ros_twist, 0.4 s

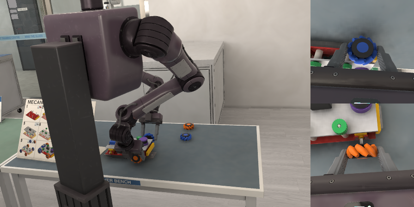R 219 48 845, 55 20 -81, 34 -94 0, 58. L 399 115 848, -53 -20 -82, 34 -94 0, 58. Base. Camera -630 -772 1482, 74 59 -32, 60 -79 -9

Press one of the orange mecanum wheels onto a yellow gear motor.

right_twist: {linear: {x: 0.018, y: 0.007, z: 0.001}, angular: {x: 0.00, y: 0.00, z: 0.00}}
right_gripper: {position: 0.049}
left_twist: {linear: {x: -0.018, y: -0.008, z: 0.000}, angular: {x: 0.00, y: 0.00, z: 0.00}}
left_gripper: {position: 0.049}
cmd_vel: {linear: {x: 0.000, y: 0.000}, angular: {z: 0.000}}
